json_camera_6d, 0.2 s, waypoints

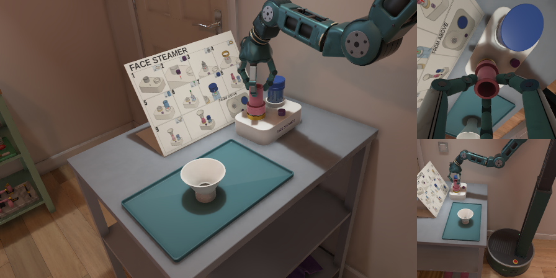R 145 -156 1020, 8 83 56, 69 36 -63, 38, tips 0 -27 152, 24 14 152, -24 14 152. Base. Camera 601, -9 -83 -55
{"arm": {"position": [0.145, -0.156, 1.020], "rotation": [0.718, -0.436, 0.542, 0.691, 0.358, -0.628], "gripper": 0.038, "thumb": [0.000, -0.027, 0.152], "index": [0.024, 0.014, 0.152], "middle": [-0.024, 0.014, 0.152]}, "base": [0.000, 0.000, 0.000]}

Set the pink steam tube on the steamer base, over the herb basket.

{"arm": {"position": [0.146, -0.154, 1.020], "rotation": [0.720, -0.435, 0.541, 0.690, 0.357, -0.630], "gripper": 0.023, "thumb": [0.000, -0.018, 0.149], "index": [0.013, 0.007, 0.148], "middle": [-0.013, 0.007, 0.147]}, "base": [0.000, 0.000, 0.001]}
